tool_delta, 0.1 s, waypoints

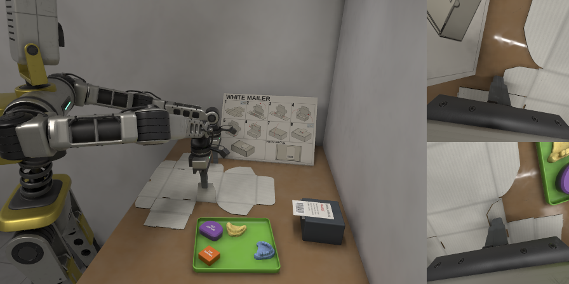R -34 578 926, 7 100 -1, -14 0 -99, 0. L 7 626 1201, 7 100 -1, -15 0 -99, 0. Base. Camera 641, 0 41 91, 100 1 0

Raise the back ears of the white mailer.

R497469543500501500500 L500503500500500500500 B501500500
